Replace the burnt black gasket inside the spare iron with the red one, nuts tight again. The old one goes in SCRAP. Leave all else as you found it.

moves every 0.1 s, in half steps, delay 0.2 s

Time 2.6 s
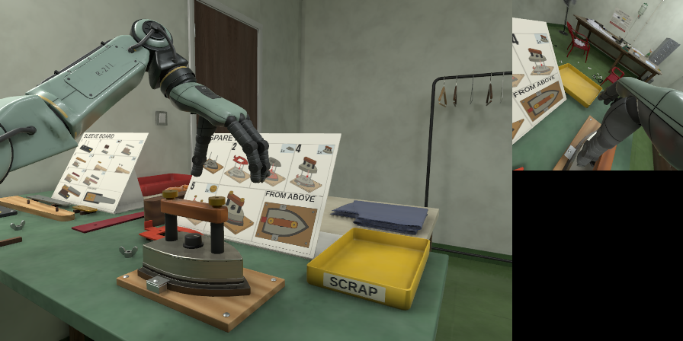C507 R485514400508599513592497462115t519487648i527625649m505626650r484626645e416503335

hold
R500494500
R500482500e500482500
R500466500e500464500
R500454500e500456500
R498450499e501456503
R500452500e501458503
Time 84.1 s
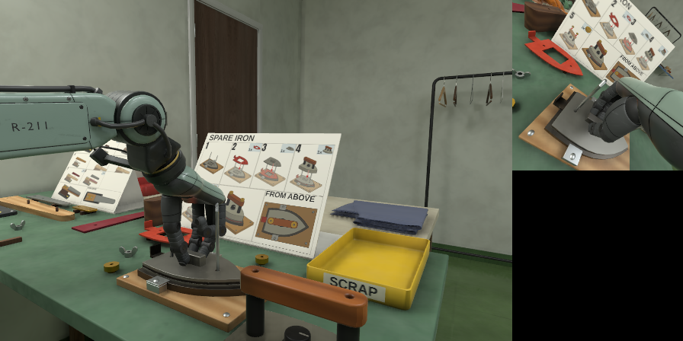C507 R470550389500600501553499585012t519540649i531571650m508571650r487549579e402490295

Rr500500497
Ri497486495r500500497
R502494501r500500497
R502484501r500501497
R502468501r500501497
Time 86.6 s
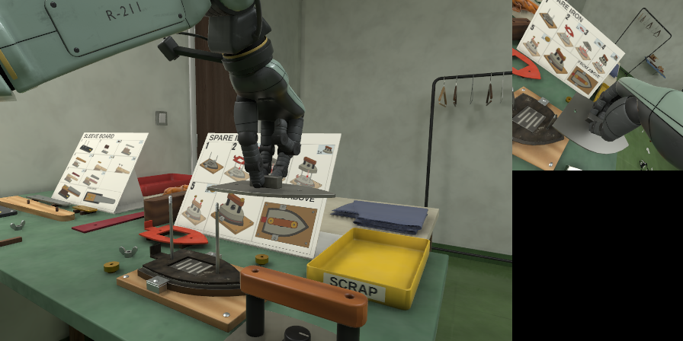C507 R506516372499600500554500584010t519541649i530570650m508571649r487551567e424484301

R562574469
R553582476
R542588480
R528592486
R517590492
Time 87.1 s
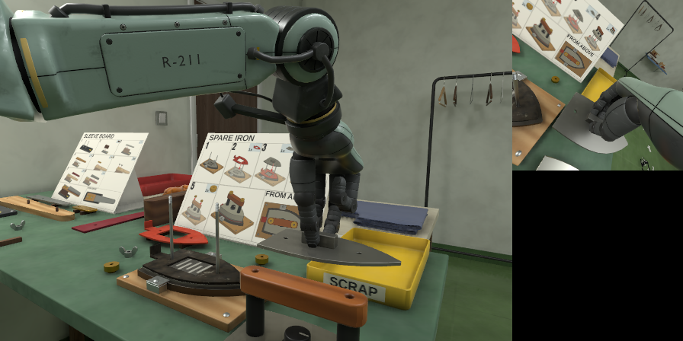C507 R523538364499600500554501584010t519541648i530570650m508571650r487551567e433480300

R509574495
R503552499
R499534502
R496524500
R498512499
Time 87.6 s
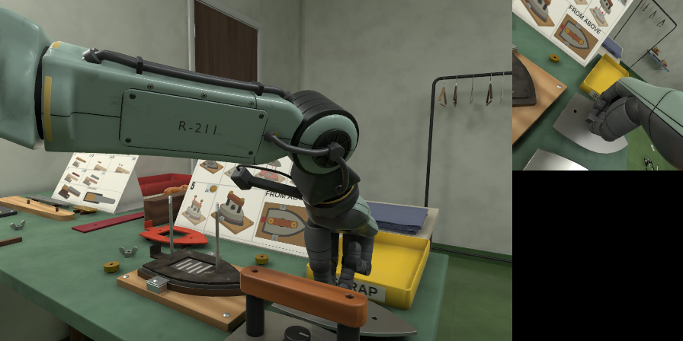C507 R526557363500600500554500584010t519541648i530570650m508571650r487551567e437477301

hold
hold
hold
R499502502t502513497i499492498m500495498
Rt500501500i500500501m500499500
Rt500499500i500501500m500501500
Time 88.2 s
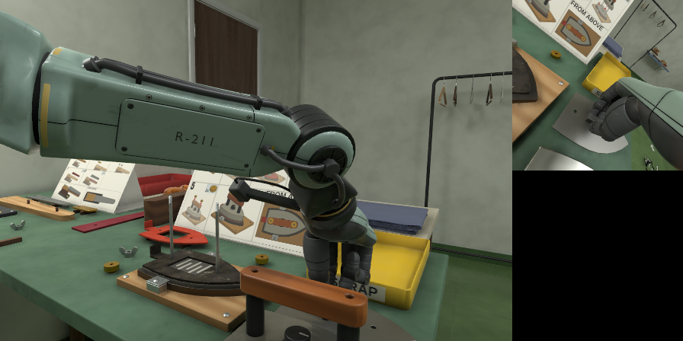C507 R525558363500600500554500584010t519541649i530570650m508571650r487551567e437477301

R498500499
Rt500500499i500501499m500501499
R500498500t500500499i500501500m500501500
R500488500t500496500i500505500m500505500r500500501
R500474500t501492500i500509500m500508500r500498506
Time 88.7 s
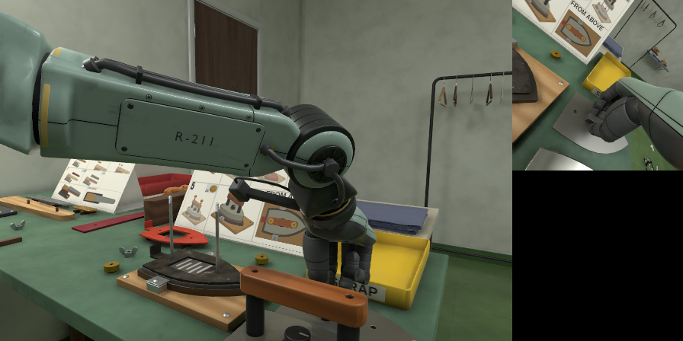C507 R525558363500600500554500584015t518539648i530572650m508573649r487551567e437477301

R498460499t501489500i500511500m500510500
R498454499t501493500r500499506
R500462500r500499507
R502474501r500499506
R500488500
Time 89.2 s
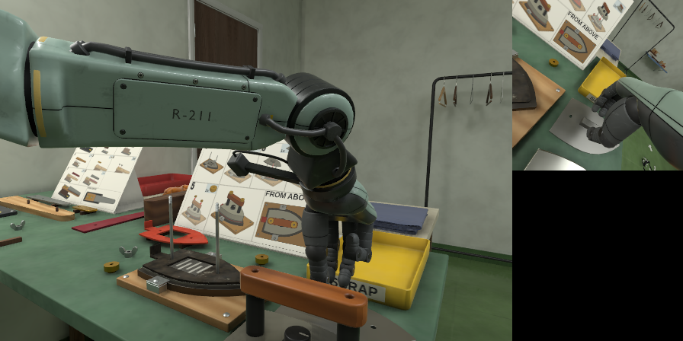C507 R525548363501600500554500584036t519528649i530584650m508584650r487549575e435479300

R500496500r500500502
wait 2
Rt500499500i500502500m500499500
Rt500491502i498512502m499491496
Rt500476502i495527502m499477475
Rt500466500i491534499m499470453
